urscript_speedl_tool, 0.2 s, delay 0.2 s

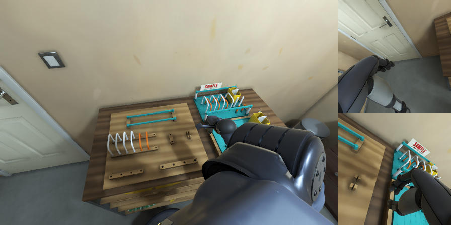R 214 637 433, 0 100 6, 4 -6 100, 17, tips 15 31 125, 24 63 125, 7 63 126, -10 40 66, -21 39 59. L -464 329 -31, 0 100 0, 66 0 -75, 96, tips 15 12 123, 21 -106 124, 4 -106 125, -13 -107 122, -28 -104 102. Base. Head -41 49. Camera 758, 0 75 66, 100 0 0

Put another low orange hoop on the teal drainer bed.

speedl(in_tool([0.235, 0.046, 0.017, -0.02, 0.13, -1.24]), a=5) # right
rq_move(208) # right
set_thumb([0.000, 0.000, 0.000]) # right
set_index([0.000, 0.000, 0.000]) # right
set_middle([0.000, 0.000, 0.000]) # right
set_ring([0.000, 0.000, 0.000]) # right
set_little([0.000, 0.000, 0.000]) # right
speedl(in_tool([0.000, 0.000, 0.000, 0.00, 0.00, 0.00]), a=5) # left
rq_move(0) # left
set_thumb([0.000, 0.000, 0.000]) # left
set_index([0.000, 0.000, 0.000]) # left
set_middle([0.000, 0.000, 0.000]) # left
set_ring([0.000, 0.000, 0.000]) # left
set_little([0.000, 0.000, 0.000]) # left
set_base([0.000, 0.000, 0.00])
set_head([0.00, 0.00])
